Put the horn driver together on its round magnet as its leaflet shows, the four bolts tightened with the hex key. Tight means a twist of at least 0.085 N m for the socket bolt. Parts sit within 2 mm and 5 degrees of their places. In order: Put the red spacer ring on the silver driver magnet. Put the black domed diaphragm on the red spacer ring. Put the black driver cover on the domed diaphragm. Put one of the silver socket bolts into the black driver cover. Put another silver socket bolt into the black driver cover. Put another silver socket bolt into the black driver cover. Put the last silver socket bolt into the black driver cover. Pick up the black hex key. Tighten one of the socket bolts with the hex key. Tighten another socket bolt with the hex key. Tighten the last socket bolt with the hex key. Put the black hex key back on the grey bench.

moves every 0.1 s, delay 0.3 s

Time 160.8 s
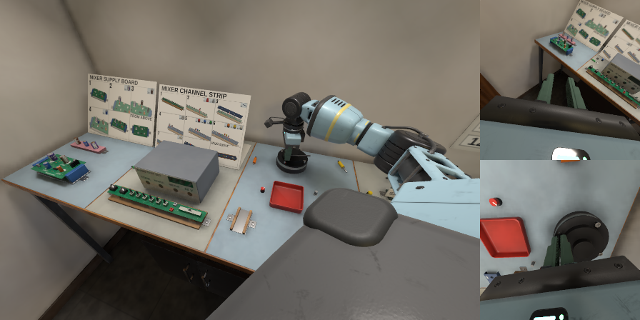C541 R546619392501600500505500600004e596569333 L360571264472541587595500531025e387562141 E460540

R500500500500499500500
hold
hold
R500498500
R500494500
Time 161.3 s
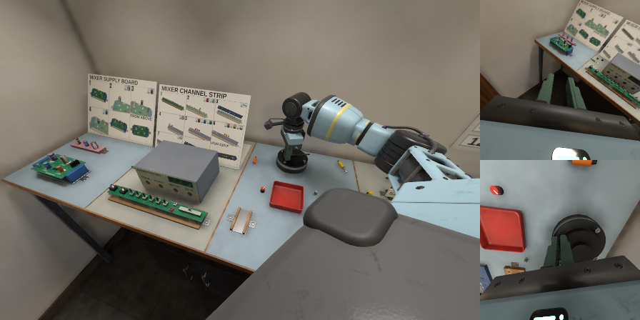C541 R546619392500600500493500600004e596569333 L360571264472541587595500531025e387562141 E460540

R500487500
R500482500
R500481500
R500484500500497500500
R500491500499481500500e500494501
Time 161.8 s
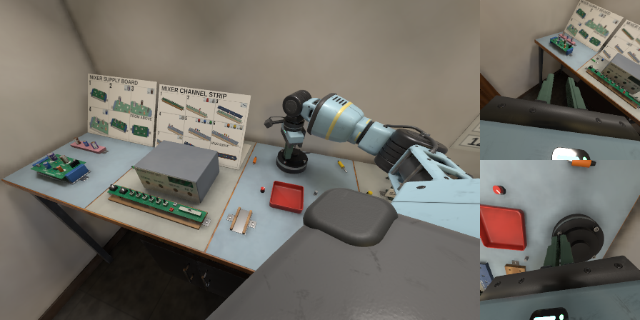C541 R546616392500600500492500600004e596568333 L360571264472541587595500531025e387562141 E460540

R499498501499464500500e500495501
R499500501500456500500
R499500501500455500500
R500499501499455500500
R500500501499455500500
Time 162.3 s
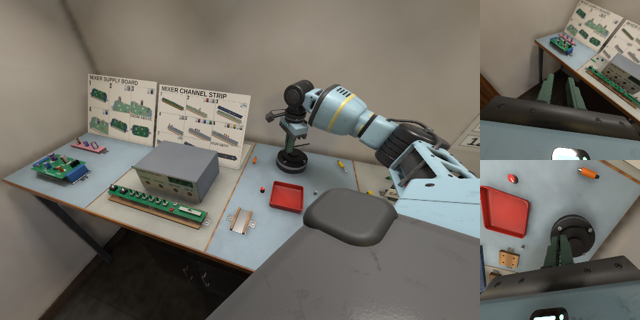C541 R546610392500600500465500594004e596565334 L359571264472541587595500531025e387562141 E460540

R499501500500454500500
R499501500500455499500
R499500500500455499500
R500499501499458500500
R505500505499474500500
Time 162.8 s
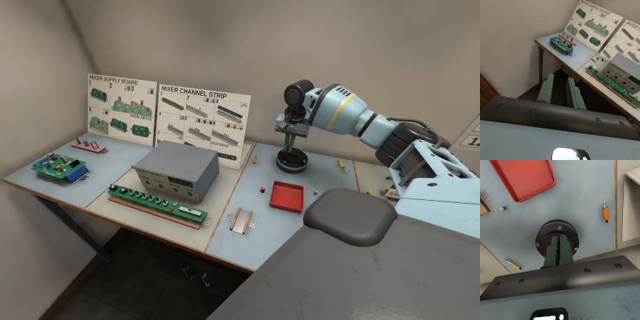C541 R545610393500600500409499542004e596565334 L360571264472541587595500531025e387562141 E460540

R511500511500491500500
R518500518
R523500522
R526500525500500500500
R528500527e490496506
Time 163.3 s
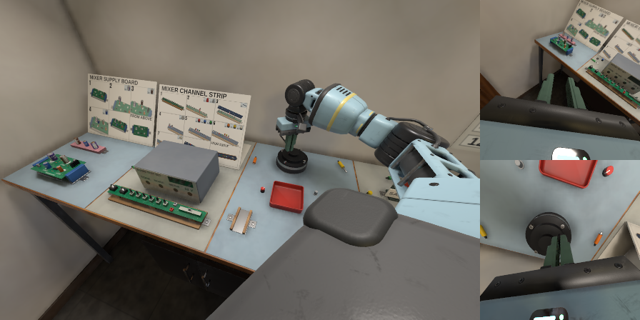C541 R548610395500600500403500477004e595565334 L360571264472541587595500531025e387562141 E460540

R525502525e488495507
R519505519
R511509510
R504511504
R501508501
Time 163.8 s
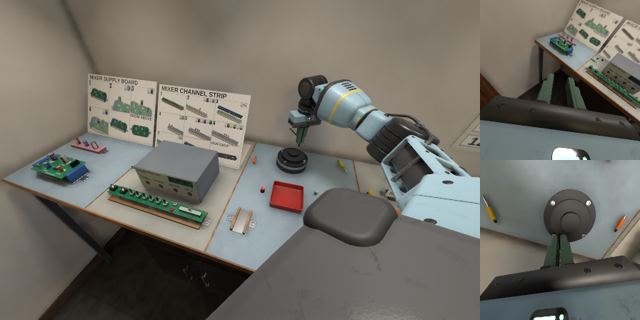C541 R560610407499600500403499477004e590563337 L360571264472541587595500531025e387562141 E460540

R500502500
hold
hold
R499500500499477500500
R498500500499454500500
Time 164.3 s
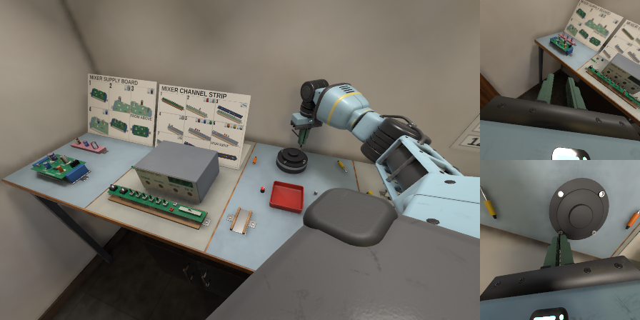C541 R564614411500600501403500477004e589565337 L360571264472541587595500531025e387562141 E460540

R498500499500447500500
R499500499500447500500
R499500499499446500500
R499499499499446500500
R499499499499446500500
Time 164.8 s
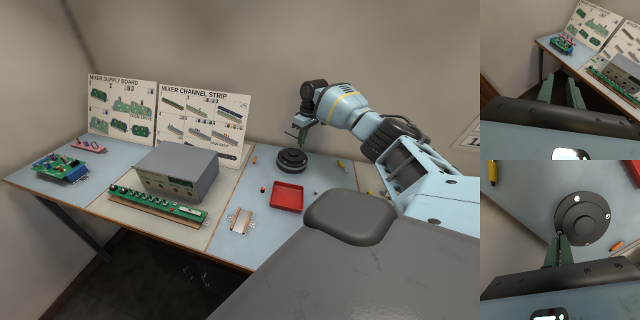C541 R563614411499600500429500430004e589564337 L360571264472541587595500531025e387562141 E460540

R500500499499446500500
R500500499499447500500e502496499
R500500499500450500500
R500500500500469500500
R500500500500489500500
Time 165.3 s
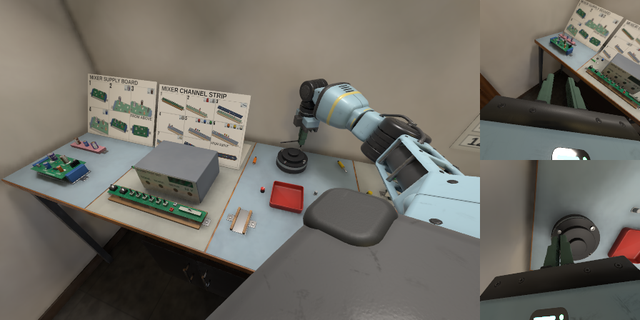C541 R563614411500600499523500403004e588564338 L360571264472541587595500531025e387562141 E460540

R500500500
hold
hold
hold
R500504500
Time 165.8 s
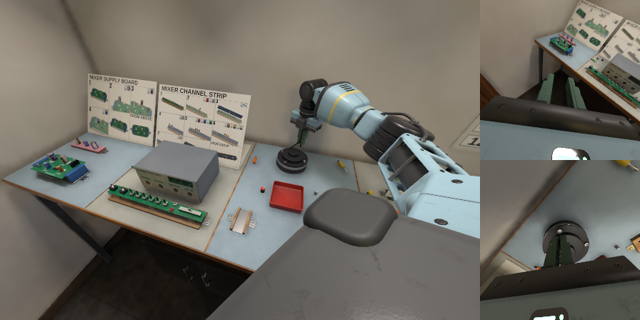C541 R563613410500600500565500424004e589563337 L360571264472541587595500531025e387562141 E460540

R501508500499499500500
R500507501
R500504501
R499502500
hold
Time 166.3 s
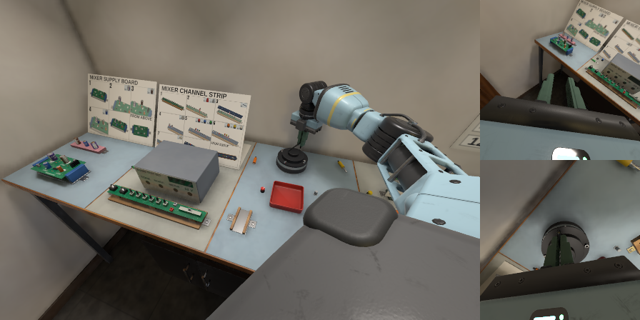C541 R563615410500600499566500424004e589564337 L360571264472541587595500531025e387562141 E460540

R500500500
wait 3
R500502500
R500504500
hold
hold
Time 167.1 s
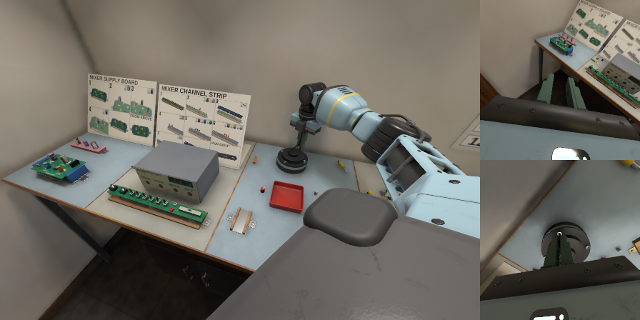C541 R563617410500600499566499425004e589564337 L360571264472541587595500531025e387562141 E460540

R500499499
R500498500500501500500
R500498500500505500500
R500500500500509500500
R500502500
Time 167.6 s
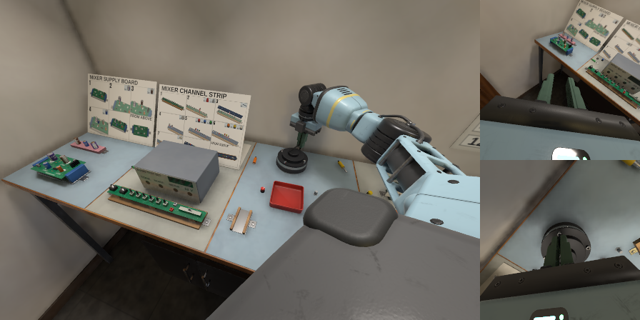C541 R563617410500600499566499425004e589564337 L360571264472541587595500531025e387562141 E460540

R500504500500502500500
hold
hold
hold
R500500500
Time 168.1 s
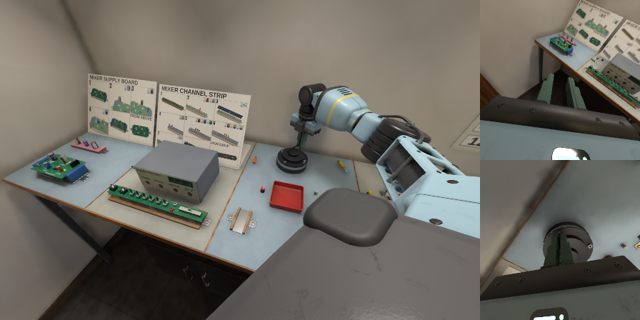C541 R563617411500600499559500419004e589564337 L360571264472541587595500531025e387562141 E460540

R500498500500498500500
R500498499500490500500
R501499499500483500500
R500502500500488500500
R500504500
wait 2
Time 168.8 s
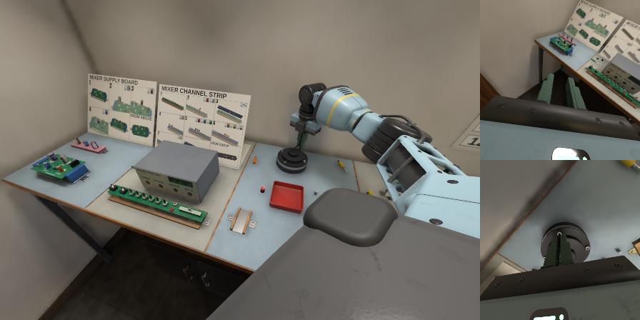C541 R563617410500600500569500428004e589564337 L360571264472541587595500531025e387562141 E460540

R500500500499500500500
R500498500
R500498500500505500500
R500499499500509500500
R500502499500506500500
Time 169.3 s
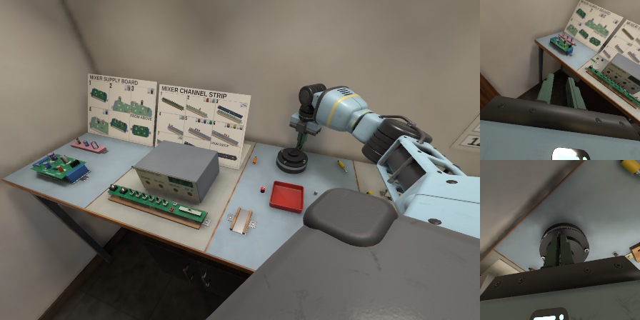C541 R563617411500600500572500430004e589564337 L360571264472541587595500531025e387562141 E460540

R500504500
hold
hold
hold
R500502501
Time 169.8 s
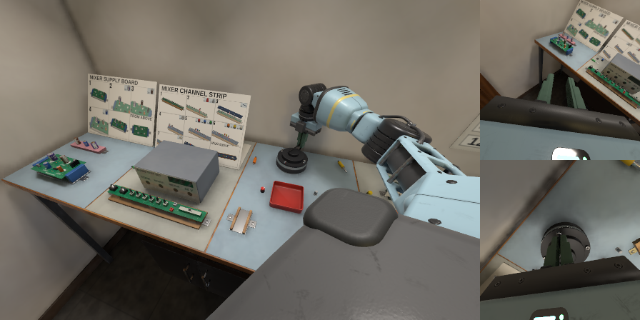C541 R563617410500600500566500425004e589565337 L360571264472541587595500531025e387562141 E460540

R500500501500502500500
R500499501500510500500
R499499501500517500500
R499501501500512500500
R500503500501504500500
R501503500
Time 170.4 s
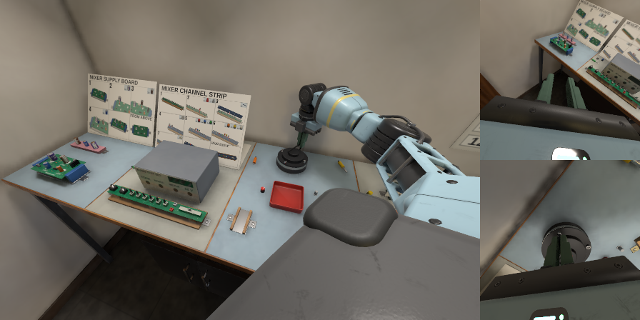C541 R563617410500600499560499420004e589564337 L360571264472541587595500531025e387562141 E460540

R500502500
hold
hold
R500500500
R500498500499503500500
R500498500500519500500
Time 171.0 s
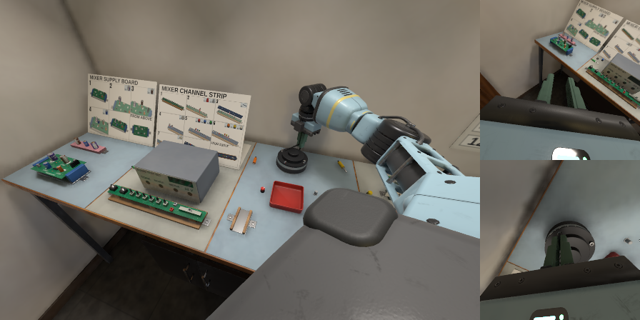C541 R563617411500600500551500414004e589565337 L360571264472541587595500531025e387562141 E460540

R499499501501536500500e500497501
R500500501501544500500
R500500501500543500500
R500502500500527500500
R500503500
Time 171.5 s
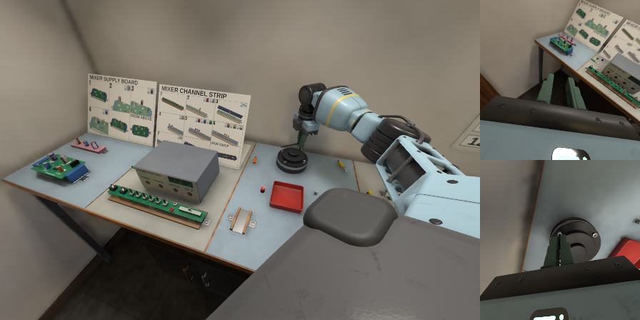C541 R563617411500600500525500403004e588564337 L360571264472541587595500531025e387562141 E460540

R501503500500501500500
hold
hold
hold
R500500500500522500500
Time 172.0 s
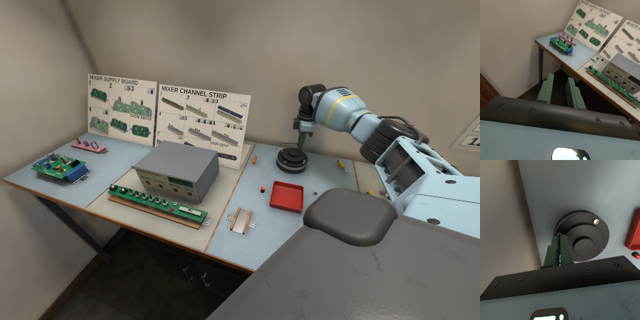C541 R563618411499600500484500401004e588565338 L360571264472541587595500531025e387562141 E460540

R500500501501544500500
R500500501501552500500
R501500501501553500500
R501500501500552500500
R501500501500549500500e499498500
R500500500501530500500
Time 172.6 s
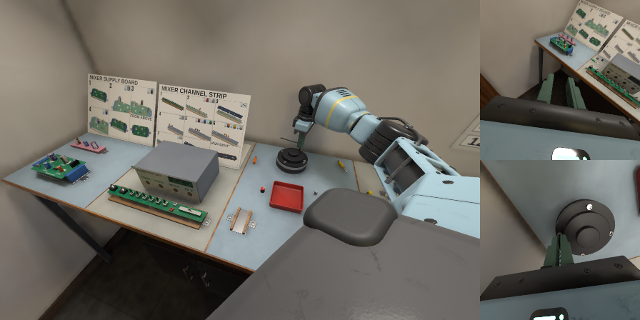C541 R563618411500600500437500423004e588566337 L360571264472541587595500531025e387562141 E460540

R500500500501510500500
hold
hold
R500497500
R500494500500497500500
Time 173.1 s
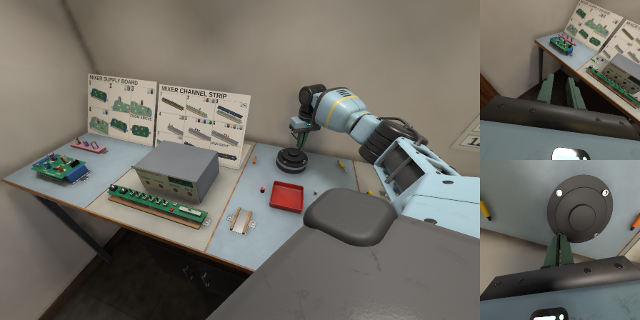C541 R564618412500600501402500478004e588566338 L360571264472541587595500531025e387562141 E460540

R499495500500480500500
R499499500499462500500
R499500500499455500500
R499500499500454500500
R500500499500453500500
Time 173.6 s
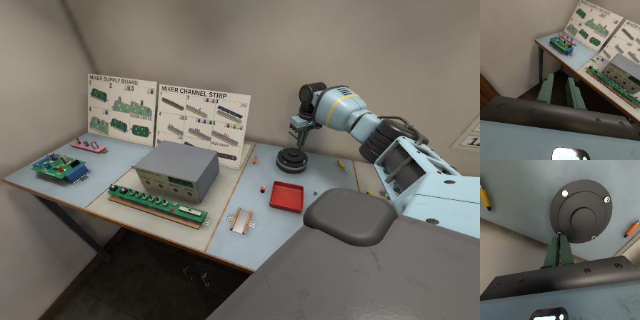C541 R563617412500600501409500458004e588565338 L360571264472541587595500531025e387562141 E460540

R500501499499453500500
R499500499499453500500
R499500499499452500500
R501500499499453500500
R501500499500453500500
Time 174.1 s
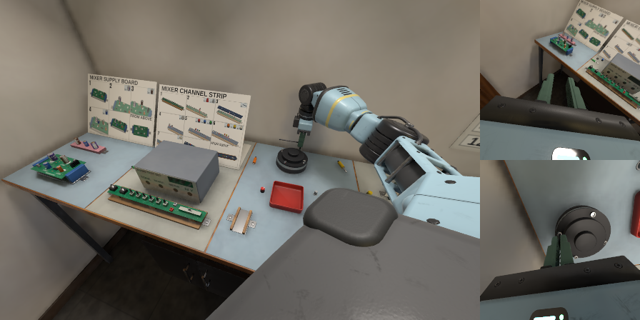C541 R563617411500600500475500403004e588565338 L360571264472541587595500531025e387562141 E460540

R501500499500452501500
R500501499499456500500e502496499
R500503500499473500500
R500503500500490500500
R500503500
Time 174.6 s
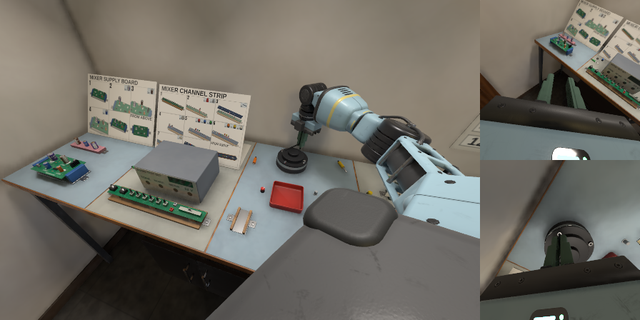C541 R563617411499600500560500420004e589565337 L360571264472541587595500531025e387562141 E460540

hold
hold
hold
R499500500500520500500
R499500501500540500500
R499500501500547500500
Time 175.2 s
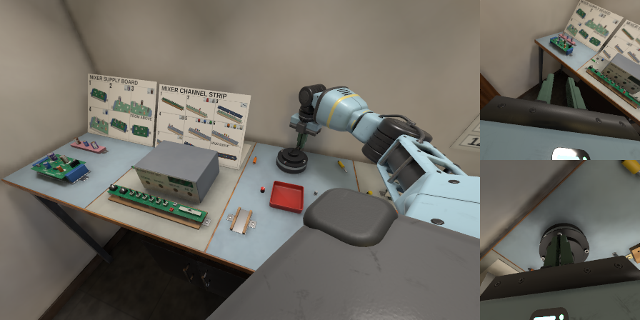C541 R563618411500600500572500431004e589564337 L360571264472541587595500531025e387562141 E460540

R500500501501547500500
R500500501501547500500
R500500501501548500500
R500500501501548500500
R500500501501547500500e500498500
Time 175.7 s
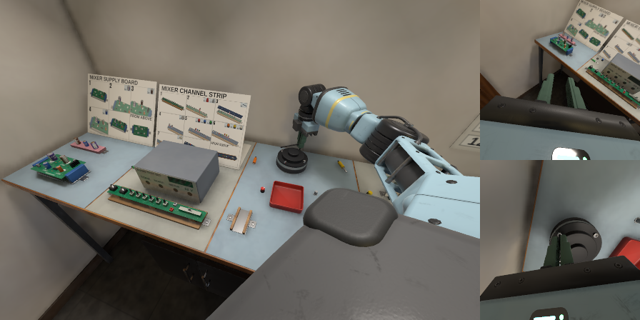C541 R563618411500600500515500401004e588565337 L360571264472541587595500531025e387562141 E460540

R500500501500547500500
R501500501500547501500
R501500501501547500500
R501500501501544500500
R500500500501528500500
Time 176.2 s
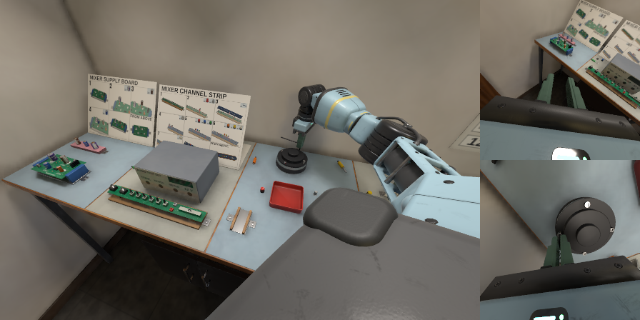C541 R563618412500600500432500427004e587566338 L359571264472541587595500531025e386562141 E460540

R500500500
R500500500500501500500
hold
hold
R500497500
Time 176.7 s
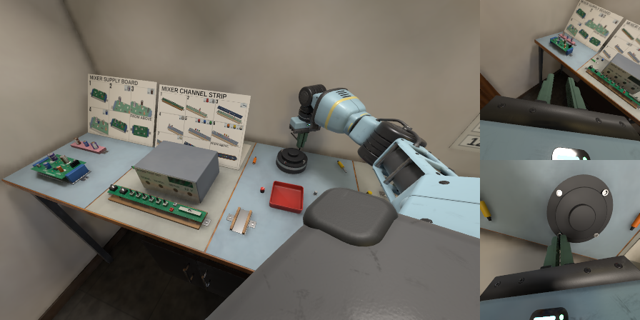C541 R563618412500600501402500478004e588567337 L359572264472541587595500531025e387562141 E460540

R500495500500497500500
R500495500500481500500
R499498500499462500500
R499500500499454500500
R499501499499453500500
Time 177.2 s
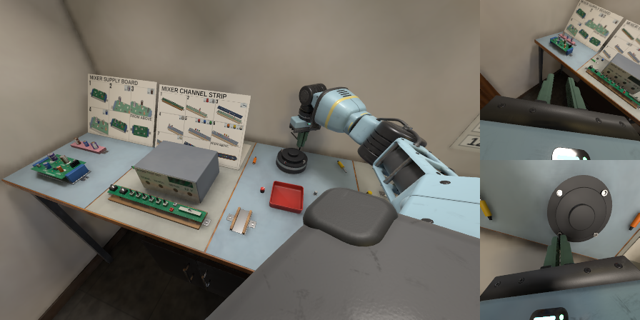C541 R563617412500600501403500477004e587566337 L359572264472541587595500531025e387562141 E460540

R499501499500453500500
R499500499500453500500e503496500
R500500499499453500500
R501500499499453500500
R501501499500453500500
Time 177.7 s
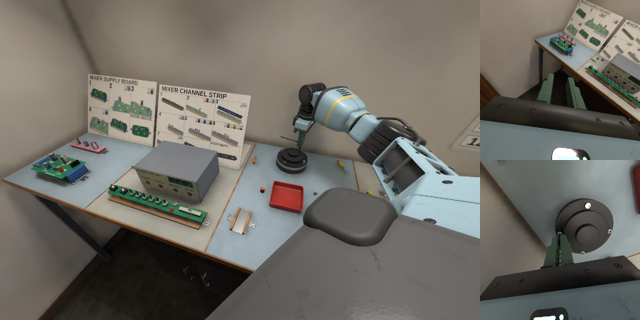C541 R563617411499600500443500418004e587566338 L359572264472541587595500531025e387562141 E460540

R501501499500453500500
R500500498499453500500
R500500499499455500500
R500502500500472500500
R500504500
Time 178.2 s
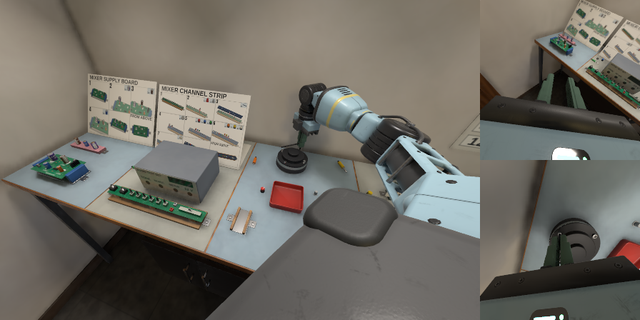C541 R563617411500600500537500407004e588565337 L360571264472541587595500531025e387562141 E460540

hold
R500501500500500500500
R500500500
hold
R500500500500503500500
